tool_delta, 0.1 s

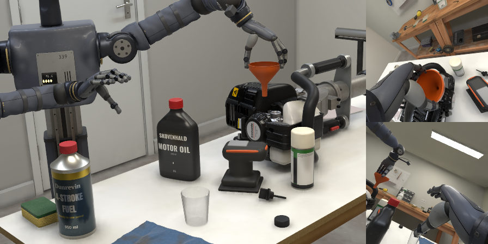R -206 462 1751, 80 42 -42, 31 -90 -29, 96, tips 15 -13 123, 21 105 124, 4 106 126, -13 107 122, -27 101 104. L 222 405 1799, -1 100 -4, -98 0 20, 87, tips 15 2 124, 21 -99 125, 4 -100 125, -13 -94 121, -28 -94 107. Camera 740, -2 30 95, 100 5 0

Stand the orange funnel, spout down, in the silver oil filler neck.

R503492497500499490500t500500500i500500500m500500500r500500500l499503498 L482473524504495498485t500486501i500508502m500503500r500501500l500499500
